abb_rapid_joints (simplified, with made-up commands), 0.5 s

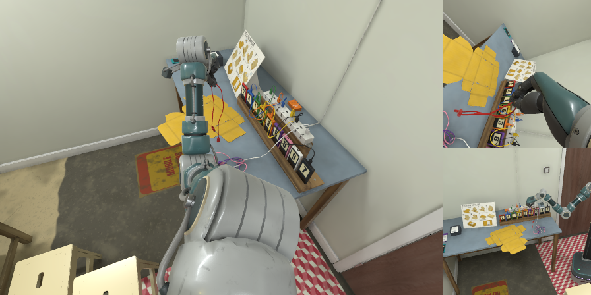R joints 25 34 64 98 -25 -91 -25, 215 -737 1182, -37 -24 -90, 39 -92 8, 0, tips 13 43 124, 23 45 123, 7 50 127, -10 43 56, -22 41 51. Torso joints 872. Base. Head -80 49. Camera 66 -84 1590, 12 -64 -76, -98 -18 0
MoveAbsJ [25.4,34.4,64.0,98.3,-25.3,-91.3,-24.9], v10, fine, tool0;
g_MoveTo 0.0;
Set_thumb [13.4,42.9,124.3];
Set_index [23.3,44.8,123.3];
Set_middle [7.0,50.1,126.7];
Set_ring [-10.0,43.3,56.0];
Set_little [-21.9,41.5,51.1];
Set_torso [872.1];
Set_base [0.0,0.0,0.0];
Set_head [-79.8,48.8];

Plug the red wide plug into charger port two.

Set_thumb [19.2,77.9,105.3];
Set_index [18.7,34.0,117.4];
Set_middle [3.3,30.0,113.7];
Set_ring [-9.8,43.6,55.4];
Set_little [-21.3,40.7,51.4];
